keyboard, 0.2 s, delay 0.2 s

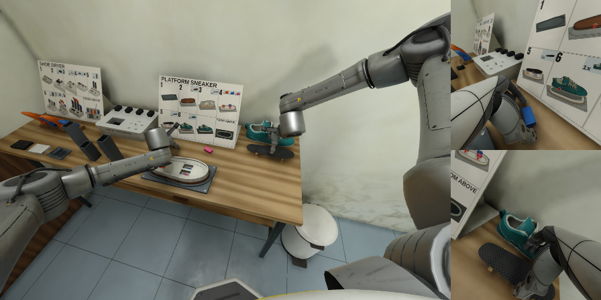R 213 568 573, -9 100 2, 21 0 98, 77, tips 11 4 134, 25 98 135, 7 98 135, -11 98 131. L -262 610 623, 31 88 35, 76 0 -65, 37, tips 13 -14 134, 16 -88 135, 7 -47 80, -11 -44 71. Base. Camera 632, 0 73 69, 100 0 0

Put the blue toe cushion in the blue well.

R> x1 L> x5 thumb 0 -3 0 index 0 3 0
